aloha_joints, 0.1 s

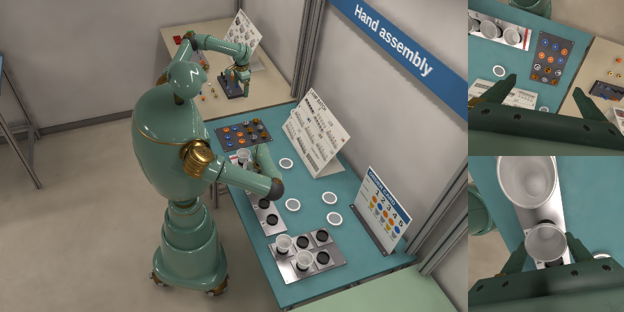R joints 68 29 -100 106 -143 91 -35, 359 -96 82, -1 0 -100, 100 0 -1, 72. L joints 112 60 -97 114 141 -116 96, 402 282 373, 1 0 -100, -6 100 0, 110. Torso joints 463. Base. Camera -170 -1174 1547, 24 64 -73, 94 -33 2
[1.952, 1.046, -1.696, 1.992, 2.459, -2.022, 1.674, 1.00, 1.192, 0.505, -1.738, 1.847, -2.502, 1.585, -0.613, 0.65, 0.463, 0.000, 0.000, 0.000]

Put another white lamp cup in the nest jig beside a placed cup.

[1.952, 1.046, -1.696, 1.992, 2.458, -2.022, 1.674, 1.00, 1.192, 0.505, -1.735, 1.846, -2.501, 1.587, -0.607, 0.78, 0.463, 0.000, 0.000, 0.000]
